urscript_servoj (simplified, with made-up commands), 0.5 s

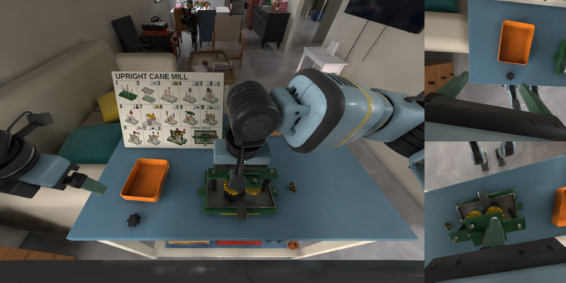R joints 115 25 -84 120 92 -95 -85, 376 -58 159, 1 1 -100, 1 100 1, 0. L joints 117 80 -80 143 93 -92 53, 341 311 185, 16 -2 -99, -18 -98 -1, 110. Torso joints 424. Base. Head 0 48. Camera 183 0 510, 67 0 -74, 0 -100 0
right: servoj([2.0019, 0.4400, -1.4699, 2.0976, 1.6120, -1.6519, -1.4765])
right: rq_move(255)
left: servoj([2.0447, 1.3947, -1.3887, 2.4909, 1.6157, -1.6051, 0.9191])
left: rq_move(0)
set_torso([0.424])
set_base([0.000, 0.000, 0.0000])
set_head([0.0000, 0.8380])

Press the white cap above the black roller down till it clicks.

right: servoj([1.9766, 0.4406, -1.4914, 2.0914, 1.5782, -1.6366, -1.4856])
left: servoj([2.0442, 1.3912, -1.3892, 2.4844, 1.6154, -1.6054, 0.9161])
set_base([0.000, 0.000, -0.0003])
